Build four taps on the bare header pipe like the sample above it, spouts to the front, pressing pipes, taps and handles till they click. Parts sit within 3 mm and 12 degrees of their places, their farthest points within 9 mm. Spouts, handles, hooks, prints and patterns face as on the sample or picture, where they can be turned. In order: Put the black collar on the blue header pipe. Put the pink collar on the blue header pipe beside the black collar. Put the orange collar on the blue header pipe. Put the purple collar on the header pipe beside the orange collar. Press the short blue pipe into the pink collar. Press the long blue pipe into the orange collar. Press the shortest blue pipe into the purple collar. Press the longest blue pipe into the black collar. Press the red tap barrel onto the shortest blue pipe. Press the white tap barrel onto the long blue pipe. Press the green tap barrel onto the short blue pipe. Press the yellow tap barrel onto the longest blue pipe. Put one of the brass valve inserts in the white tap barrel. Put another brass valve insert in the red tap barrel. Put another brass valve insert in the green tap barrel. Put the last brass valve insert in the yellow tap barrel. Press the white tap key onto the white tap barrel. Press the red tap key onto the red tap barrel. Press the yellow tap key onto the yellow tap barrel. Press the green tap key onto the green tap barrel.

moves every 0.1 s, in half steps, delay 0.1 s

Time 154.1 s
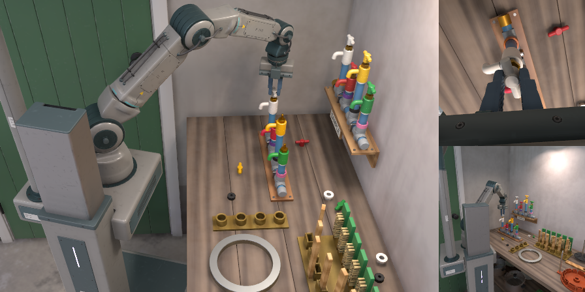C540 R547731592501600501598500482017e481644541

hold
R498514500
R498504500498500502514
R498502500
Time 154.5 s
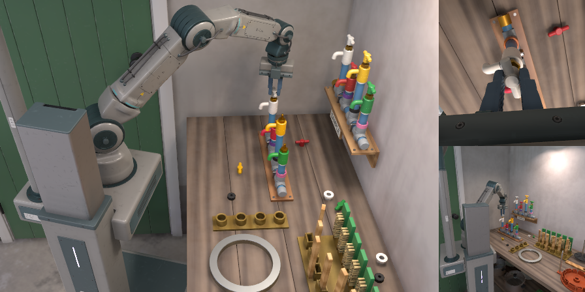C540 R547731592500600500598500482019e481644541

R498500500500500500500
hold
R502496500
R502486500
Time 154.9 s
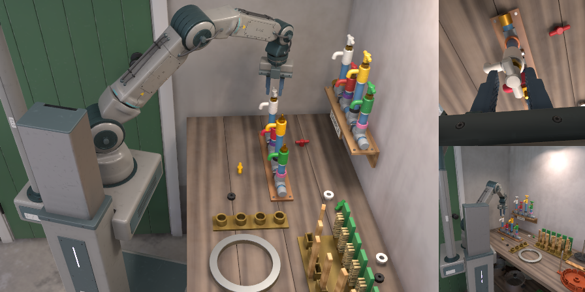C540 R546731592500600500598500482031e481644541

R500468500
R500442498
R504426496
R515436489
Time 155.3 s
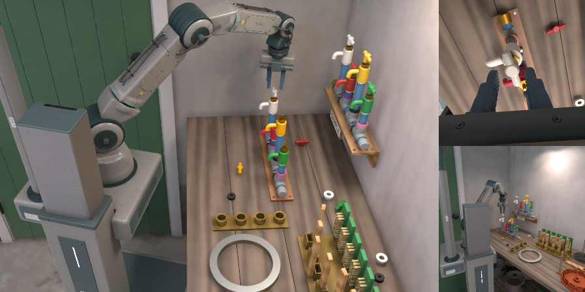C540 R547722592500600500598500482031e480642540

R523464481500500500505
R535508474500506500500
R546546470500512500500
R553572475500526500500
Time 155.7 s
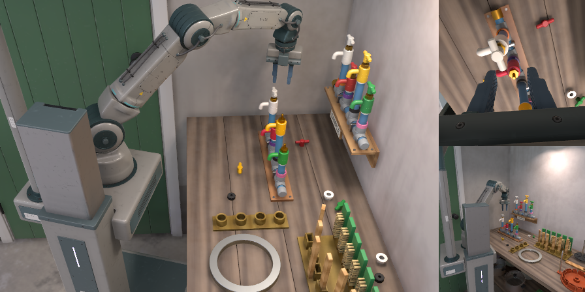C540 R554720587500600500597500478036e482644539

R559580485500540500500
R556586501500548500500
R551590515500552500500
R543596516500554500500
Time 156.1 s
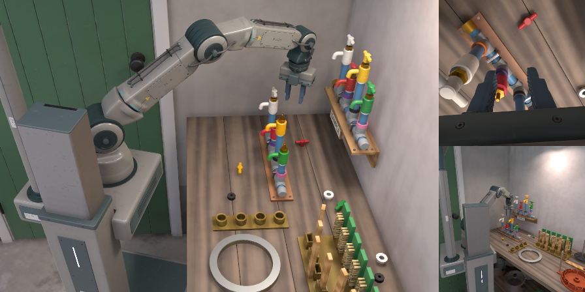C540 R565735586499600500587500451036e490654542

R535600512500556498500
R530602508500556498500
R528602506500554498500
R526598507500548500500
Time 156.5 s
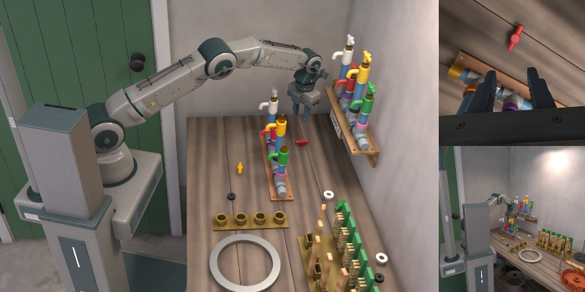C540 R573760588500600500556500417036e498676550

R522590505502540500500
R516568503502528498500
R508542500500516498500
R502518502500508500500
